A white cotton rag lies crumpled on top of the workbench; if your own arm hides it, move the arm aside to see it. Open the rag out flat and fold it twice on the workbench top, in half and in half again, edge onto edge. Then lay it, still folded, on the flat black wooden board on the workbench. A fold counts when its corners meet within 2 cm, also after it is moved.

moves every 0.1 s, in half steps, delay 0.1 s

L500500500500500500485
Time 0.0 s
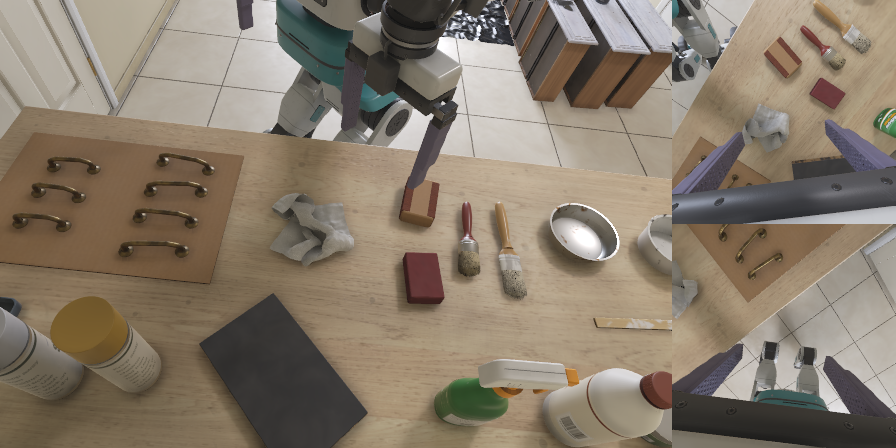C556 R455609436500600500435500576128e429555505 L523611353500600500565500424128e576564402

L496514503500506500500
L491538509500516500460
L484562514500524500500
L477582518500532500460
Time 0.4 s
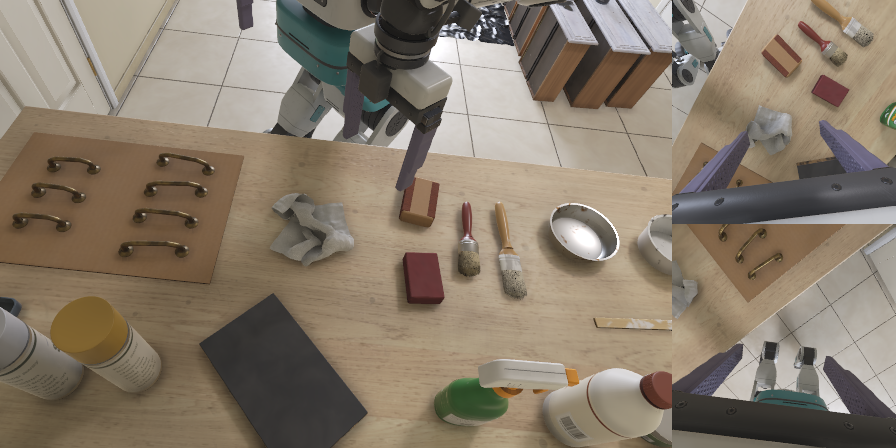C556 R455609436500600500435500576128e429555505 L521617354500600500559500419101e577566402

L476592521500538500473
L475594523500538500467
L475594523500538500500
L476594521500538500491
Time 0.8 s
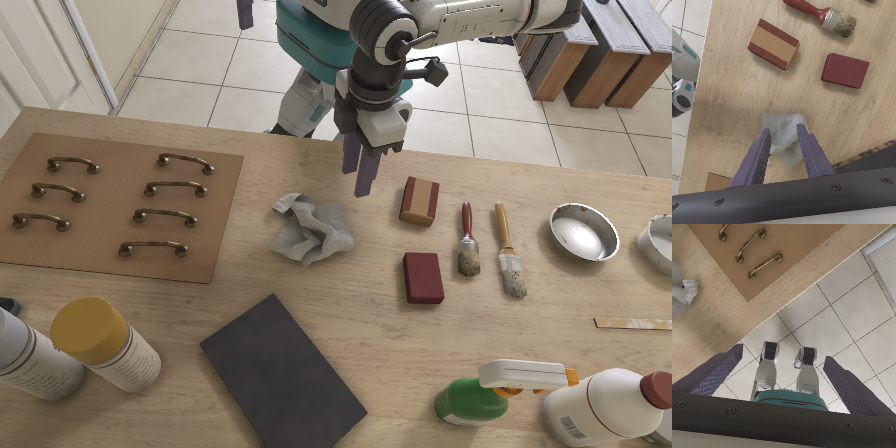C556 R455609436500600500435500576128e429555505 L516637359500600500534500406038e580574398

L480588517499530502500
L487578511499518502500
L493566505502508501500
L497556501502502501500
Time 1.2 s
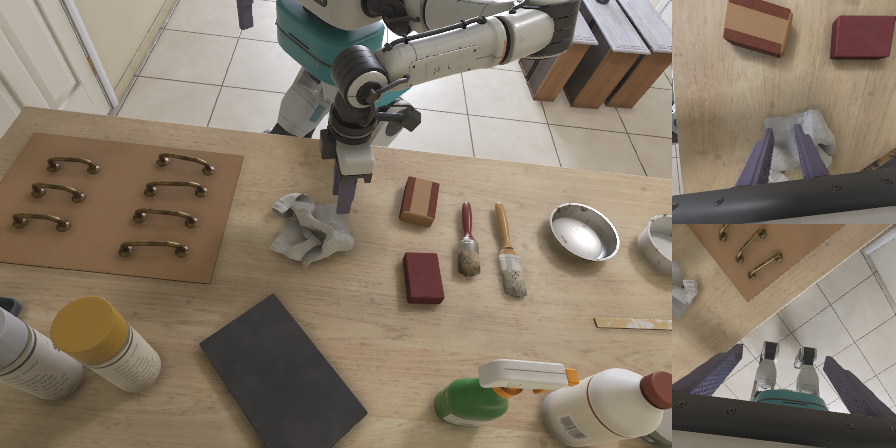C556 R455609436500600500435500576128e429555505 L512656363500600500515500401033e580581394

L501536498
L500514500
hold
hold
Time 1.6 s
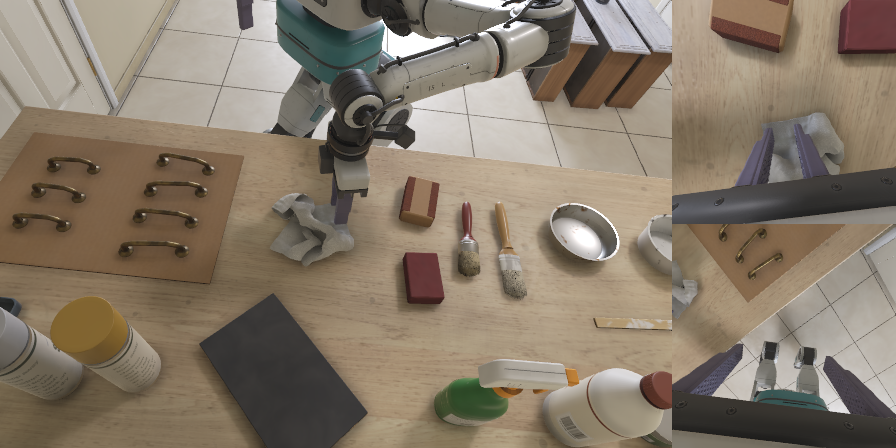C556 R455609436500600500435500576128e429555505 L512662363500600500515500401033e580583392

hold
L500502500
L500508500
L500512500
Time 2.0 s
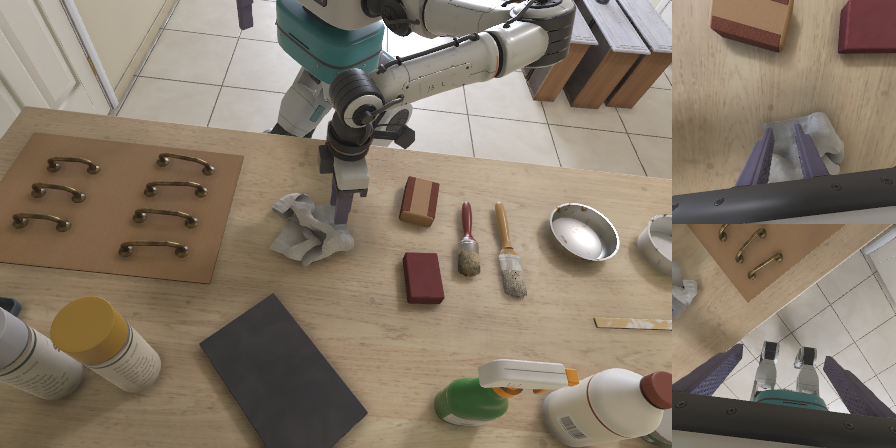C556 R455609436500600500435500576128e429555505 L512663362500600500515500401033e580583392

L500512500
L500510500
L500510500
L500512500
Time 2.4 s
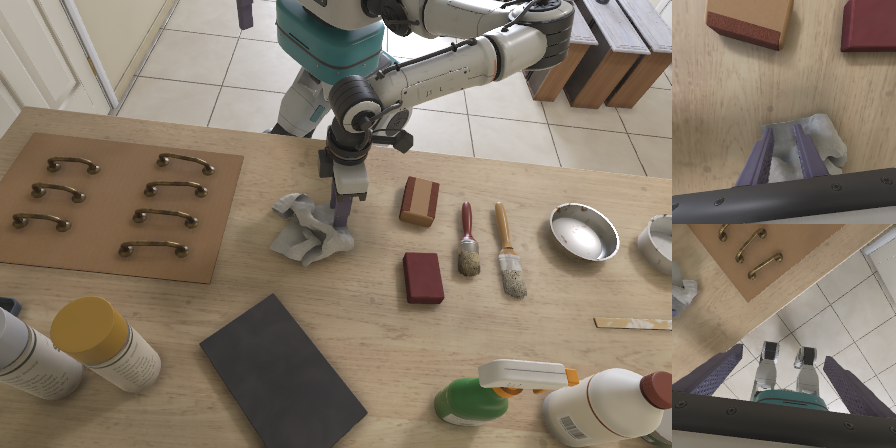C556 R455609436500600500435500576128e429555505 L512665363500600500515500401033e580584392

L500512500
L500510500
L500510500
L500512500
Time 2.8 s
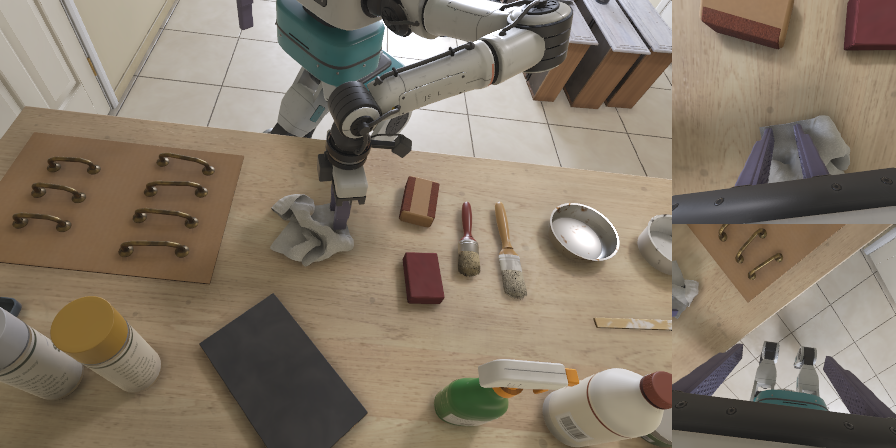C556 R455609436500600500435500576128e429555505 L512668363500600500515500401033e580585392

L500512500
L500500500
hold
hold
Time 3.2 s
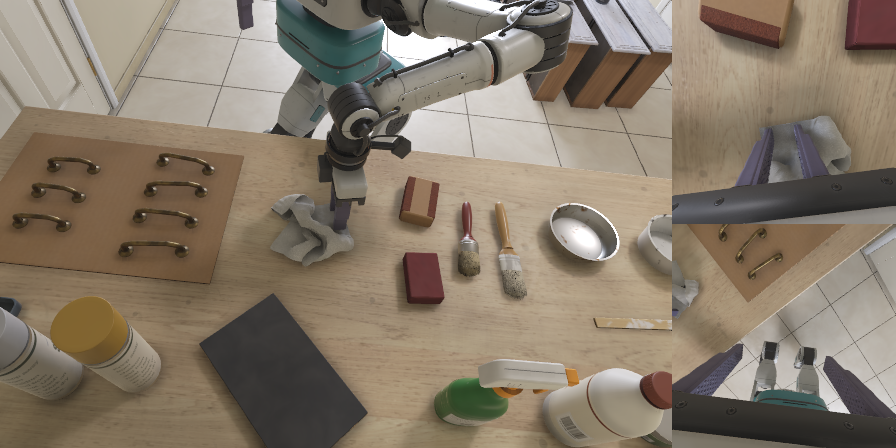C556 R455609436500600500435500576128e429555505 L512668363500600500515500401033e580585392

hold
hold
hold
L502506501500504500500
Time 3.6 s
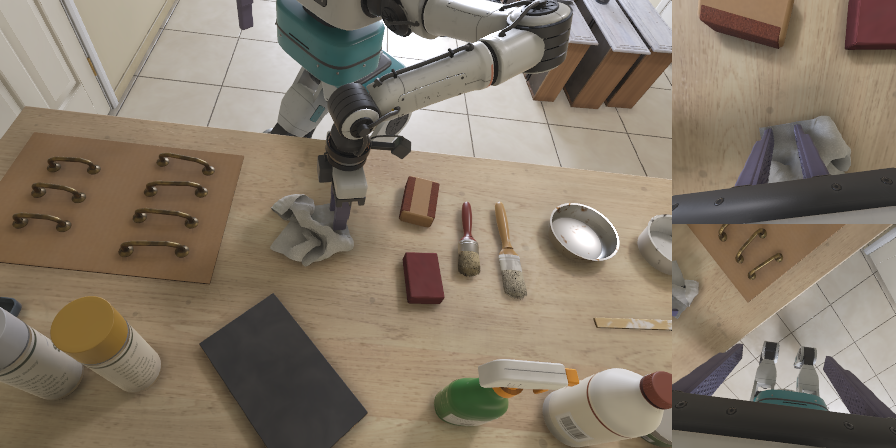C556 R455609436500600500435500576128e429555505 L512668363500600500515500401033e580585392

L503510504500512500500
L504510509500526500500
L507510517500540500500
L509510522501550498500
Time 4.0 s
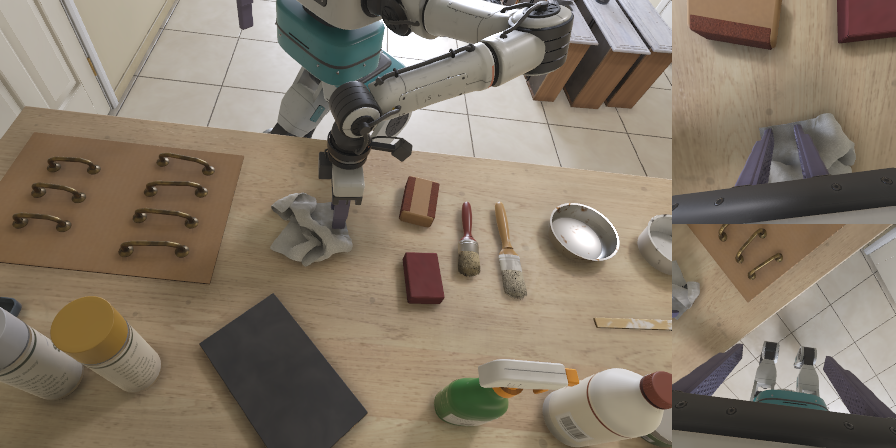C556 R455609436500600500435500576128e429555505 L512668364499600500501500400032e581586392

L510510523501554498500
L509510522501554498500
L509510522501554498500
L509510525501556498500
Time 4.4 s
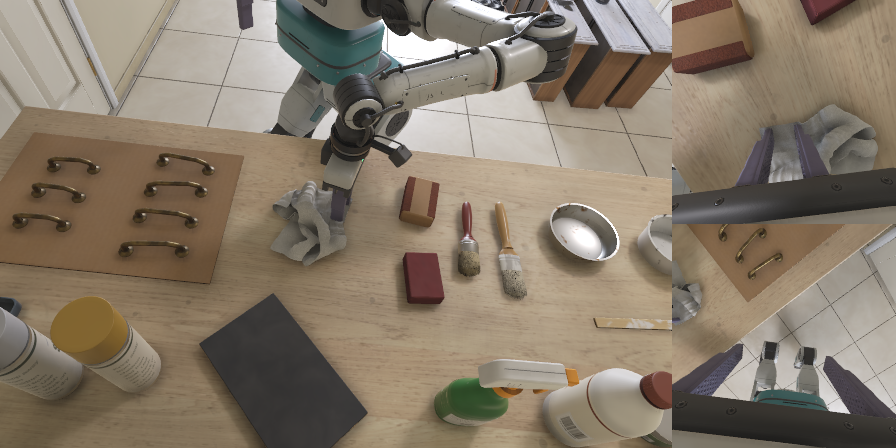C556 R455609436500600500435500576128e429555505 L514668368500600500462500407032e584590392

L509510525500556500500
L509510525500556500500
L509510525501556498500
L508510524501556498500
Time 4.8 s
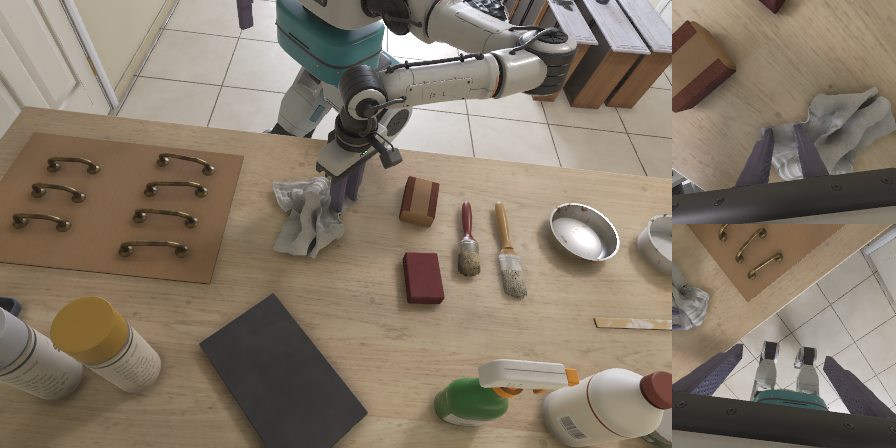C556 R455609436500600500435500576128e429555505 L515668373499600499428499431032e588596393

L509510522501554498500
Re499500502 L508510524501554498500e509584500
L508510524500556500500e504604500
L508510524503556499500e499582502
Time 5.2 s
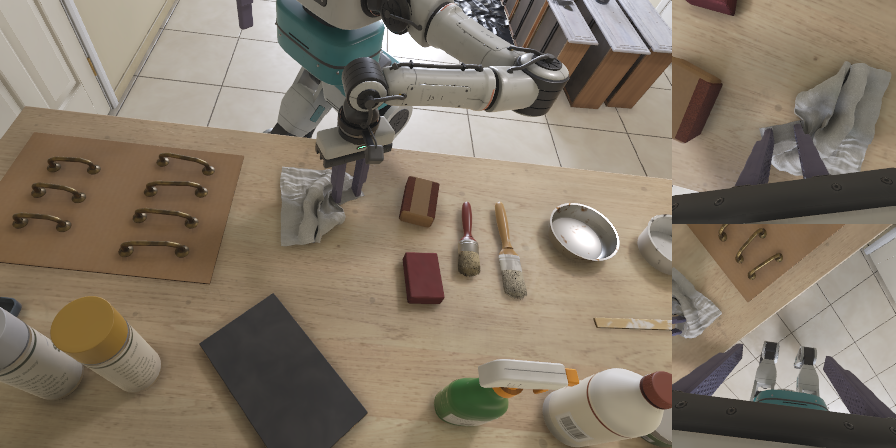C556 R455609436500600500435500576128e429555505 L516668378499600499406499466032e590607393

L507510526503554499500e500556504
L508510533503546499500
L507510547507534499500e501536507
L506508566512520499500e507516508
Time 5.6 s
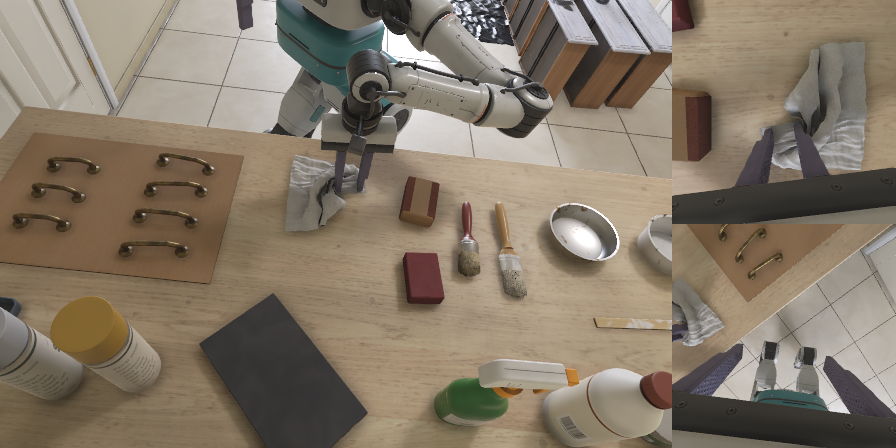C556 R455609436500600500435500576128e429555505 L518668384500600500400500502033e590620394

L507508582514508498500e512504508
L506508589516502499500e507510508
L506508589519500498500
L506508575516500499500
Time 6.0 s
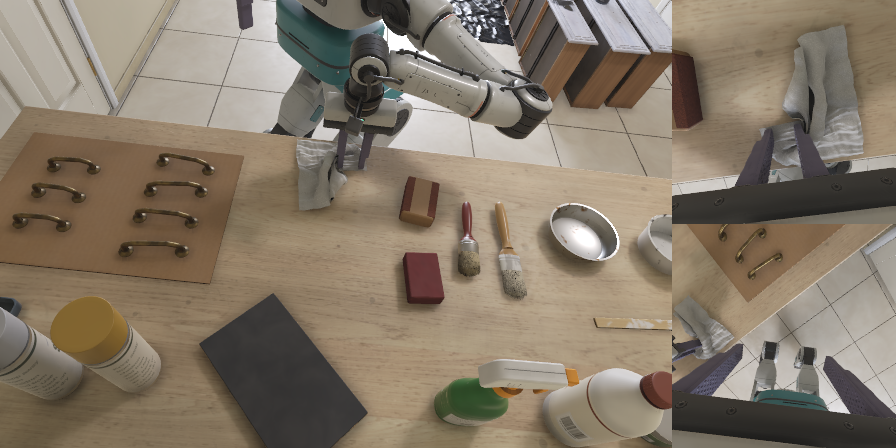C556 R455609436500600500435500576128e429555505 L519668400500600509400500507033e591622395

L505508559514500498500
L502510535
L502510514
hold
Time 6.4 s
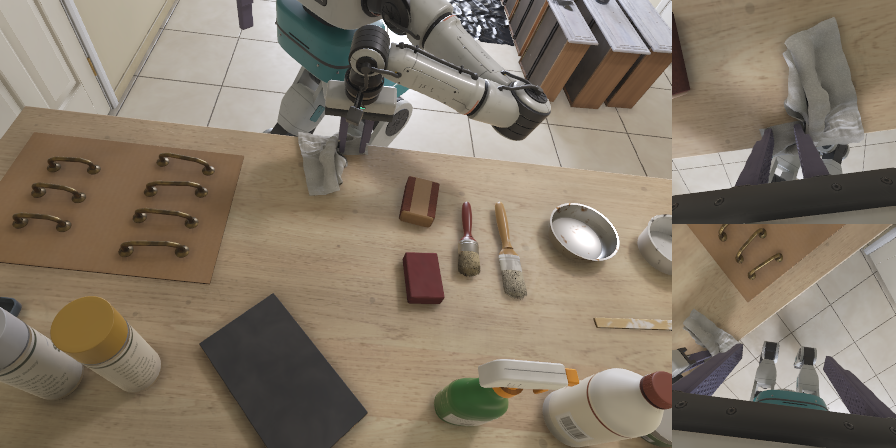C556 R455609436500600500435500576128e429554505 L520668410501599515400500507033e591623396

hold
L499510479502500501500
L498510452500500500500
L497510424496500500500
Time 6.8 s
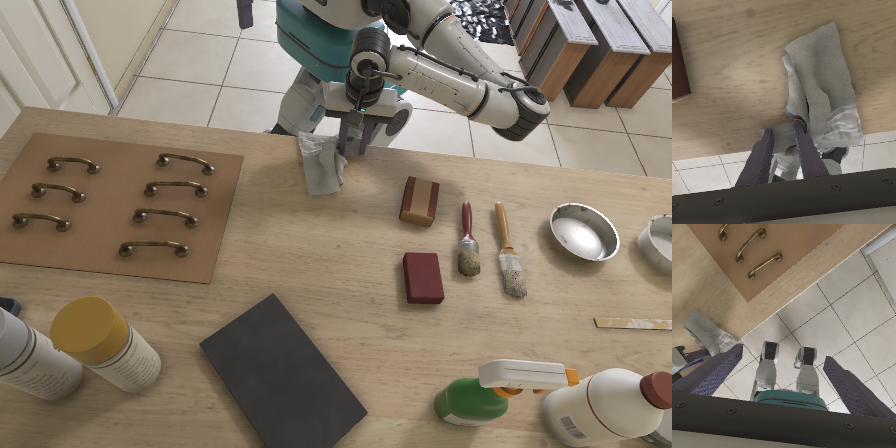C556 R455609436500600500435500576128e429554505 L520668407500599515400499507033e591624396

L494510407493500501500
L494510402493500501500
L494510402491500500500
L494510402491500500500
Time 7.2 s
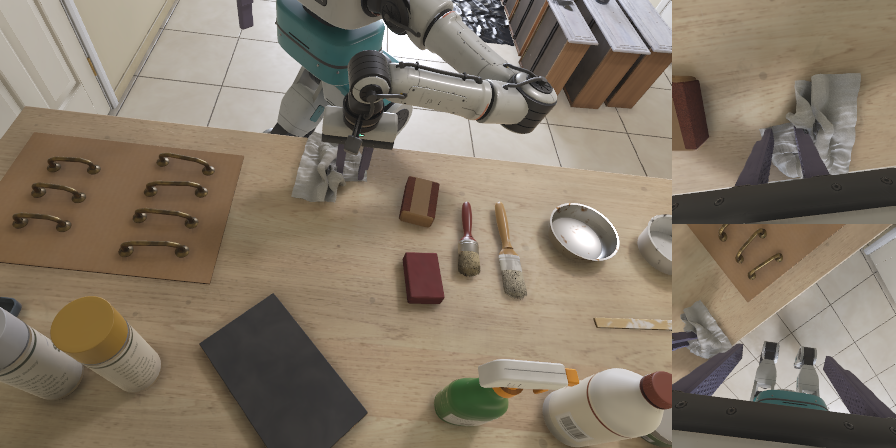C556 R455609436500600500435500576128e429554505 L519668388500599511400500507033e591617394

L495510401491500500500e485420490
L495510401493500501500
L494510402493500501500
L496510403491500500500
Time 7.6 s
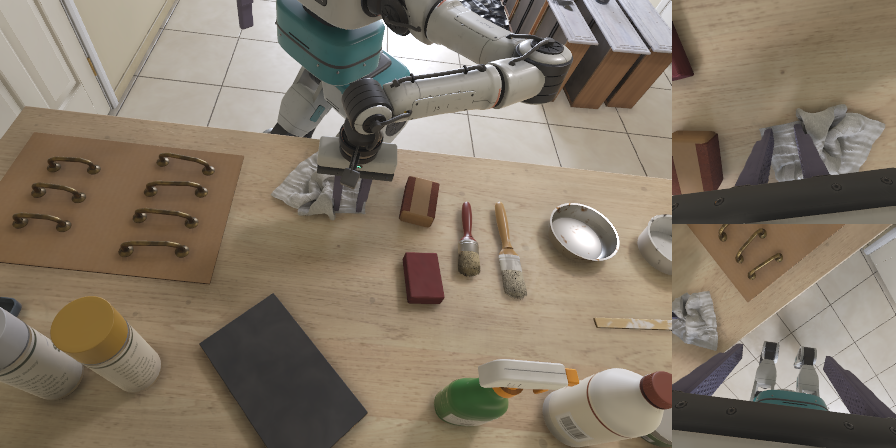C556 R455609436500600500435500576128e429554505 L517668367500600506400500507033e587600392

L495510405491500500500
L497510419493500501500
L497510440495500502500
L498510465
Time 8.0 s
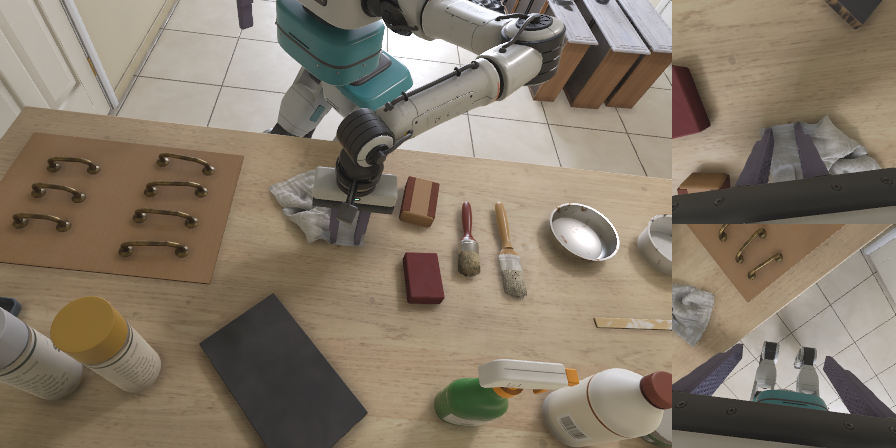C556 R455609436500600500435500576128e429554505 L516668350500600501400500507033e578589389

hold
hold
L502510496
L502506496
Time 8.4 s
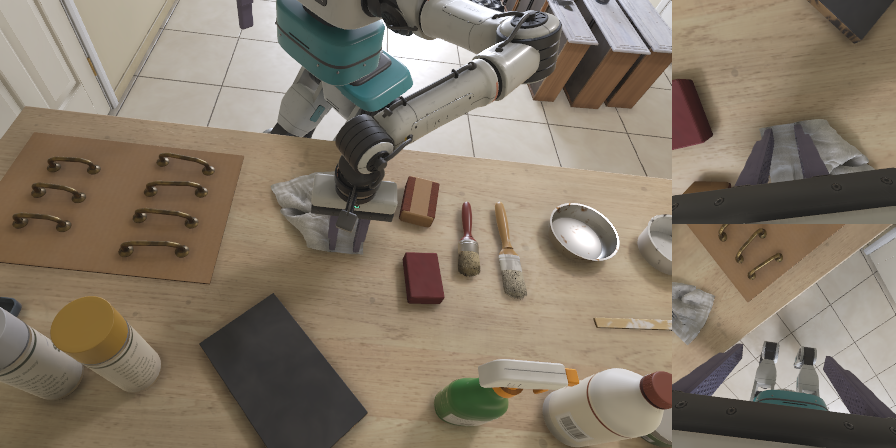C556 R455609436500600500435500576128e429554505 L515668347500600500400500507033e576588389

L501484498
L499460502500496500500
L492450512498470499500
L483456520498444499500
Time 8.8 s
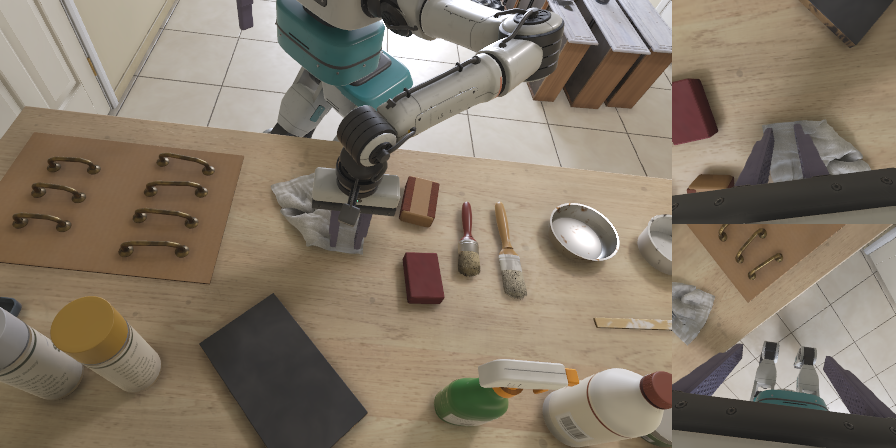C556 R455609436500600500435500576128e429555505 L515663347500600500400500503033e577587389

L477464526500430500500
L476468528500426500500
L478470529500424500500
L476470528502424501500
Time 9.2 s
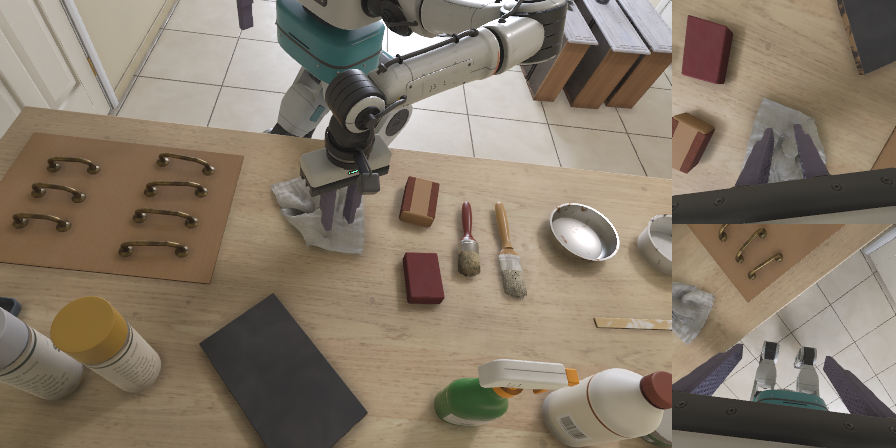C556 R455609436500600500435500576128e429554505 L510655353500600499412500452033e575581391

L476472528502424501500
L476470528500422500500
L476470528500424500500
L477472526500428500500
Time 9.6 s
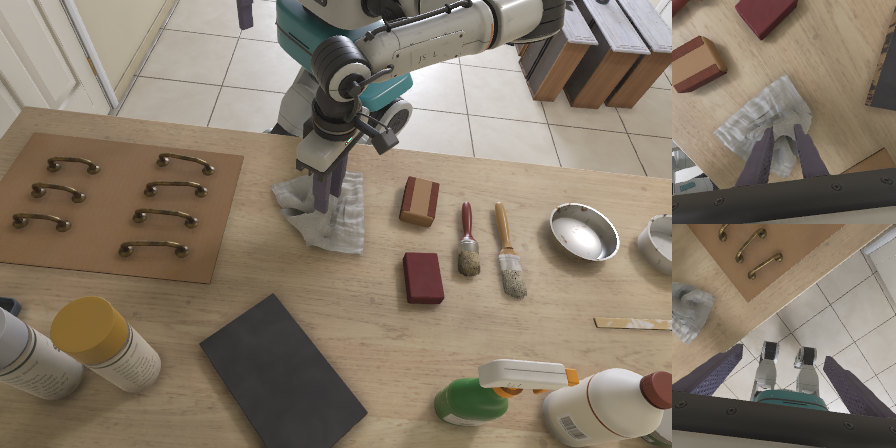C556 R455609436500600500435500576128e429554505 L505648359500600500454500411033e572574393

L482478522500442500500
L489484517500458500500
L495492509502476501500
hold
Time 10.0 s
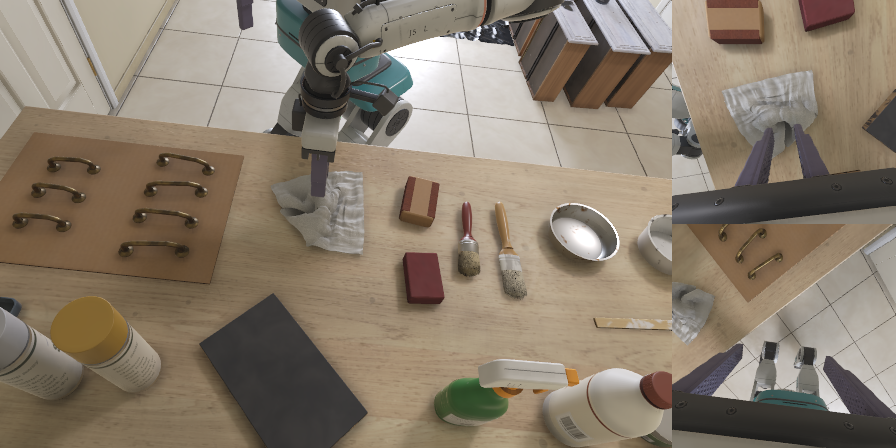C556 R455609436500600500435500576128e429554505 L502643364501600500492500400033e569568395

hold
hold
L514512503500500500518
L533528506500498500540e535518507
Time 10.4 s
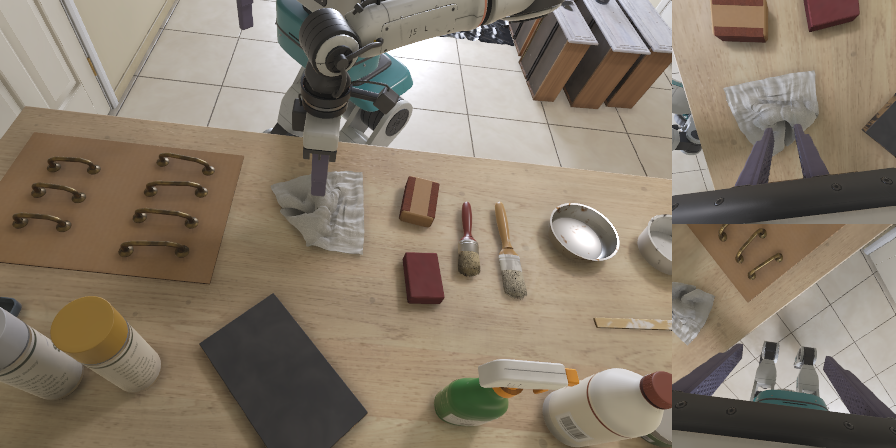C556 R455609436500600500435500576128e429554505 L502644364500600500493500400033e569568395

L551540511499496502540e554532510
L562548514500496500540
L565552513500496500540
L560554511501496498540
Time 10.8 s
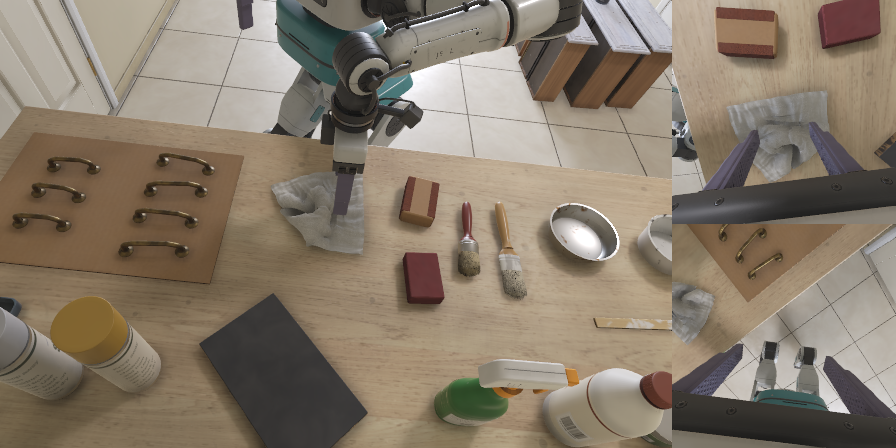C556 R455609436500600500435500576128e429555505 L514653366499600500496500400089e581575397

L538554509501498498521
L518552505
L506540501
L502530501
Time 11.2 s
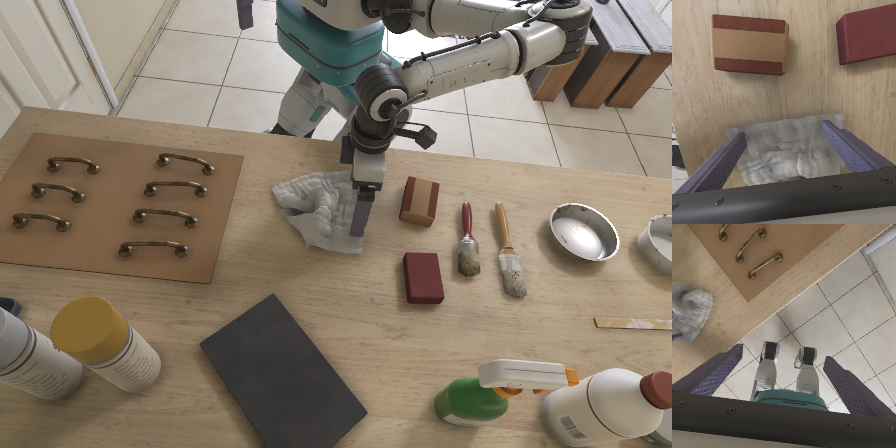C556 R455609436500600500435500576128e429555505 L521664368500600500497500400121e589586398

L502524501
L500518500
L500510500
L500510500
